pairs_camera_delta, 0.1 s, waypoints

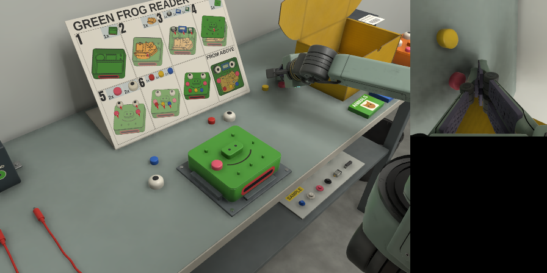R 223 -182 1055, -15 -6 99, -12 -99 -8, 0. Camera 555, -1 -77 -64

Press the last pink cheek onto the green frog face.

position x=+10 y=+34 z=-36 rotation rx=+0.1 ry=+0.1 rz=+0.4
